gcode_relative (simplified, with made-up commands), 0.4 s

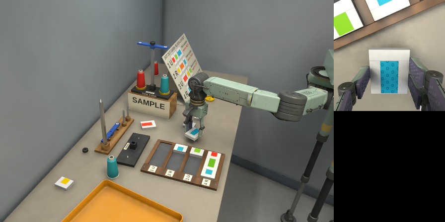R 737 191 58, 0 0 -100, 90 -44 0, 54. Base. Camera 595 1288 859, 20 -82 -54, -97 -26 3

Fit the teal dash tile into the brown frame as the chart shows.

G91 G1 X22.6 Y19.8 Z13.4 A0.1 B0.3 C-32.0 S44.9
